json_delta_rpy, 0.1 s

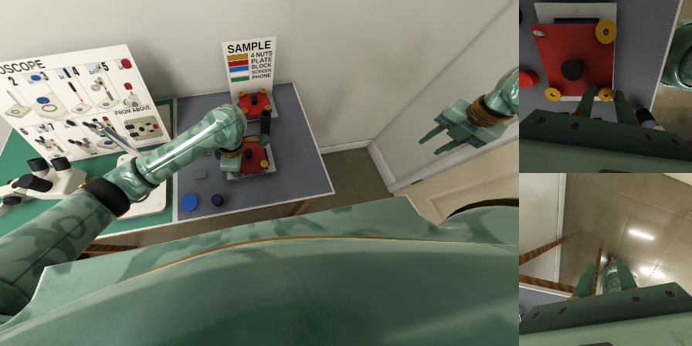R 301 -553 139, 1 0 -100, -87 -49 -1, 37. L 374 13 62, 0 0 -100, -97 23 0, 35. Base. Camera 121 -12 576, 39 -8 -92, -19 -98 0

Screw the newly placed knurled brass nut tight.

{"left": {"rotation": {"roll": 0.1, "pitch": -0.1, "yaw": 11.6}, "grip": 0.36}}
